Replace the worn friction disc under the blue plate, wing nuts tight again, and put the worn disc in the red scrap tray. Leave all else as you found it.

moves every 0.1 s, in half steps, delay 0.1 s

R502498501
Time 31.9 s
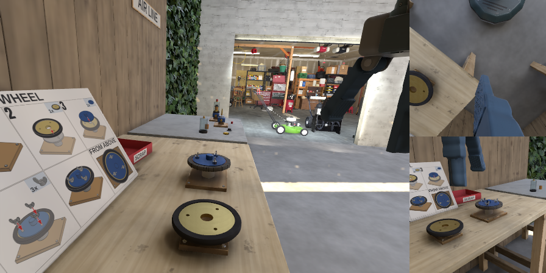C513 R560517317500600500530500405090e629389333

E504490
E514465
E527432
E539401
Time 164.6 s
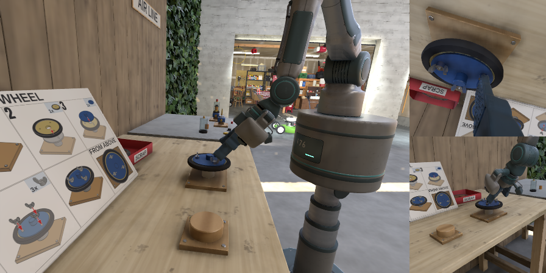C513 R513553409436576508488500401090e577414422

R471500491
R475500507
R476500521
R479500527
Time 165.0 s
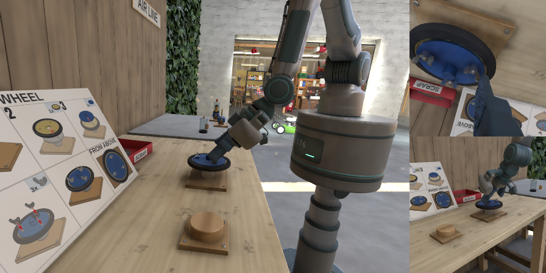C513 R508553406436577508488500401090e575415421

R487498526
hold
R498498516
hold
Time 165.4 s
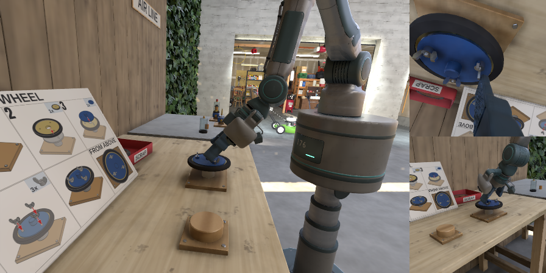C513 R505554407436577506489499401090e574415424

R500494514
R500472504
R507444495
R525428493
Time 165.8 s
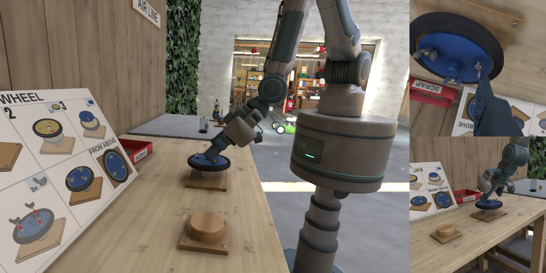C513 R505552407436577507488499401090e575414424

R543430492
R551430491
R552428494
R548434496
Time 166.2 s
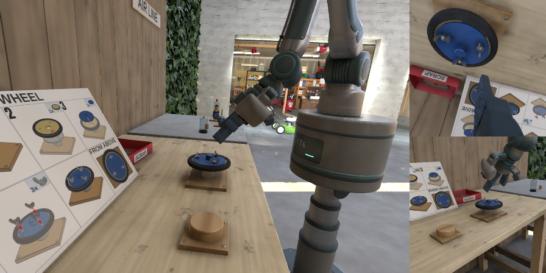C513 R513538406436576507488500401090e586403428

R538448499
R522470501
R508488503
hold
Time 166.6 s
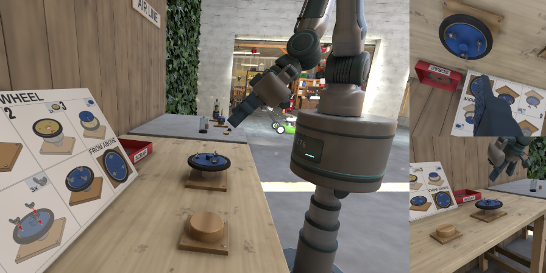C513 R521527405436576508488500401090e596395432

hold
hold
hold
hold
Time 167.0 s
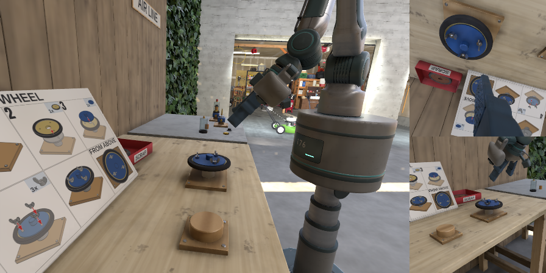C513 R521527405436576508488500401090e596395432

R500498502
hold
hold
hold
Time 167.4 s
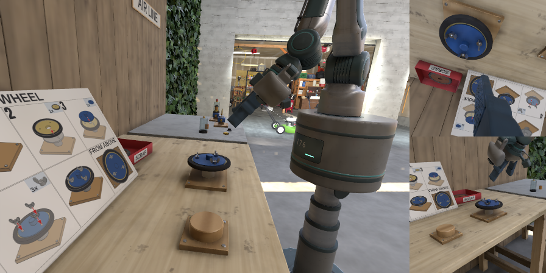C513 R521527405436576508488500401090e596395432

hold
hold
hold
hold
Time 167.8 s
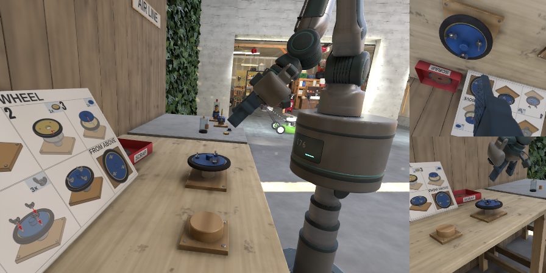C513 R521527405436576508488500401090e596395432

done
